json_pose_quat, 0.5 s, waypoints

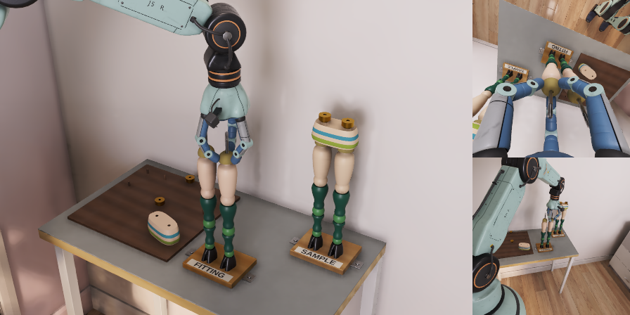R 470 -353 1029, 0 -1 -100, 4 100 -1, 27, tips 0 -22 146, 19 11 146, -19 10 146. Camera -302 -1070 1620, 65 58 -50, 66 -75 -1
{"arm": {"position": [0.470, -0.353, 1.029], "rotation": [0.002, 0.021, 1.000, -0.005], "gripper": 0.027, "thumb": [0.000, -0.022, 0.146], "index": [0.019, 0.011, 0.146], "middle": [-0.019, 0.010, 0.146]}}

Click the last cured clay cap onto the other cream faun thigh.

{"arm": {"position": [0.470, -0.353, 1.016], "gripper": 0.011, "thumb": [0.000, -0.006, 0.138], "index": [-0.002, -0.002, 0.134], "middle": [0.002, -0.002, 0.134]}}
